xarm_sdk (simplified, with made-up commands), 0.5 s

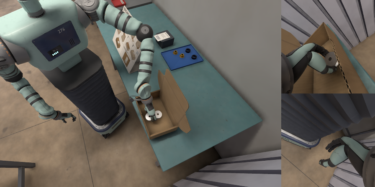R 101 -265 611, 4 -29 -96, 36 90 -26, 39, tips 13 13 105, 18 65 106, 4 65 106. L 571 115 805, 0 0 -100, -96 27 0, 44, tips 13 -13 104, 17 -72 107, 3 -68 106. Base. Camera 744 -124 1589, -35 35 -87, 74 68 -3
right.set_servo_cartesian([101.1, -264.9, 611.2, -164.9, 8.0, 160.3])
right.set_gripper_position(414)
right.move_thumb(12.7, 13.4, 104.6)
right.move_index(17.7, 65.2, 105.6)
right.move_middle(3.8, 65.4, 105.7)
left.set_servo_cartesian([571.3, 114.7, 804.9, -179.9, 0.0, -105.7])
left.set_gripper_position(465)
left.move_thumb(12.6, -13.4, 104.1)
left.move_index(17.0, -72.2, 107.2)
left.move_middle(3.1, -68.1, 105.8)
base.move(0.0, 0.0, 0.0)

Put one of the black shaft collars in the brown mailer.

right.set_servo_cartesian([101.2, -264.9, 611.1, -164.9, 8.0, 160.3])
right.set_gripper_position(417)
right.move_thumb(12.3, 13.1, 104.6)
right.move_index(17.6, 64.6, 106.0)
left.set_servo_cartesian([569.7, 116.7, 901.4, -179.7, 0.0, -106.2])
left.set_gripper_position(739)
left.move_thumb(12.5, 2.3, 104.2)
left.move_index(17.1, -85.9, 105.2)
left.move_middle(3.2, -81.7, 104.8)
base.move(0.0, 0.1, 0.0)
